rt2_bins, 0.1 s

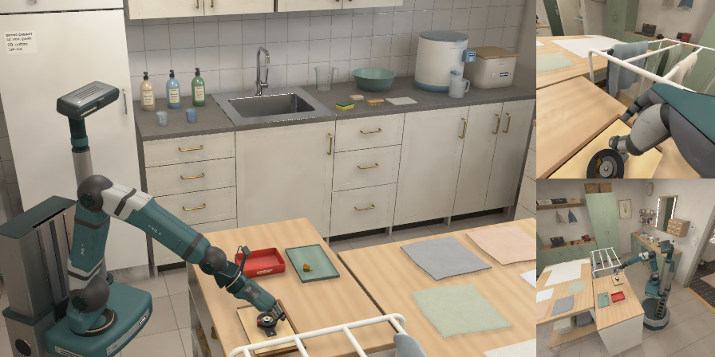R 599 131 90, 24 50 -83, 90 -44 0, 19, tips 15 23 125, 15 71 125, 7 43 74. Base. Camera 1115 -1051 1104, -38 82 -42, 91 42 0

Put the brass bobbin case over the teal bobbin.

0 128 128 128 128 128 128 204 128 128 128 128 128 128 128 128 128 128 128 128
